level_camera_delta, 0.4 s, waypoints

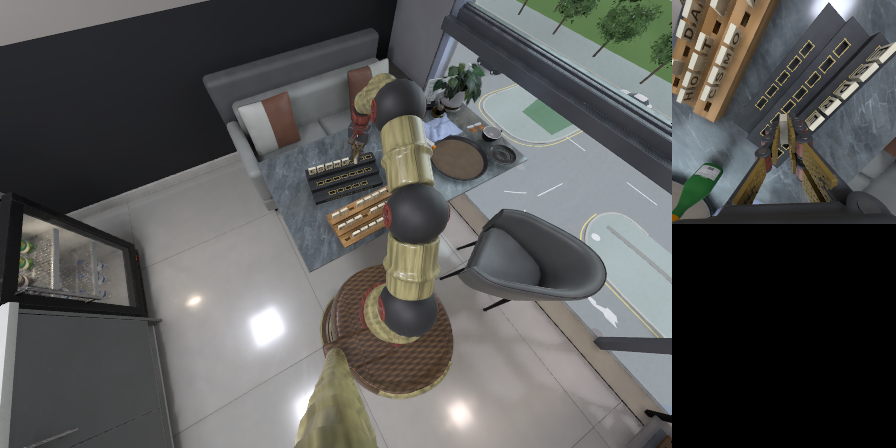R 102 834 758, 0 100 -1, -89 1 45, 11. Base. Camera 1017, 0 90 43, 100 0 0

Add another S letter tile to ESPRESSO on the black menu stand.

R488530560501583500497 B500500500
